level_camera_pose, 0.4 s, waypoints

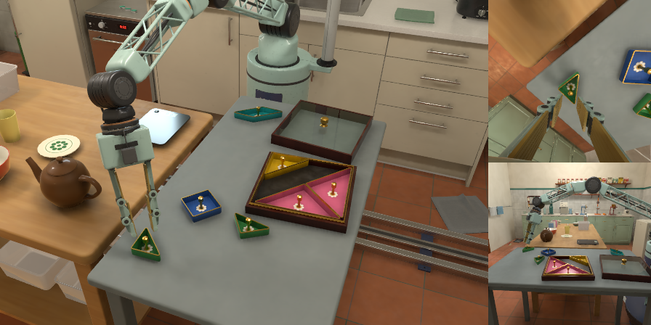R -250 799 840, 16 92 -36, 92 0 40, 40. Camera 892, 0 59 81, 100 -1 0
R437700460516592464592500540040

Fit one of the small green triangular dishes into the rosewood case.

R437708460516592464592500540030
